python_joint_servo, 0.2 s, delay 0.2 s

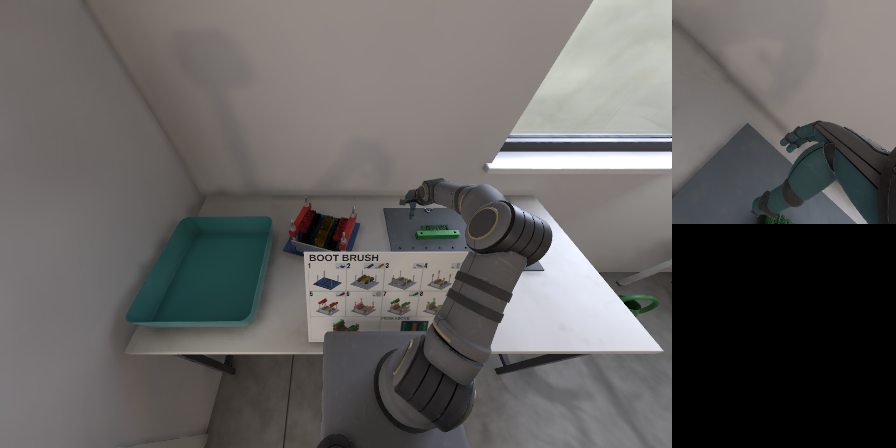R joints 37 45 30 86 -35 19 12, 615 -124 129, 0 -1 -100, 100 -8 1, 70, tips 12 -3 104, 20 80 106, 6 80 105. Torso joints 581. Base. Head 0 50. Camera 17 158 749, 64 0 -77, 0 -100 0
arm.servo_j([0.648, 0.785, 0.519, 1.502, -0.605, 0.327, 0.214])
arm.gripper.move(0.070)
arm.move_thumb(0.012, -0.003, 0.104)
arm.move_index(0.020, 0.080, 0.106)
arm.move_middle(0.006, 0.080, 0.105)
torso.move(0.581)
base.move(0.000, 0.000, 0.000)
head.move(0.000, 0.871)

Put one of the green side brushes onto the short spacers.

arm.servo_j([0.963, 1.037, 0.729, 1.365, -0.593, 0.375, -0.208])
arm.move_thumb(0.012, -0.002, 0.104)
arm.move_index(0.020, 0.081, 0.106)
arm.move_middle(0.006, 0.081, 0.105)
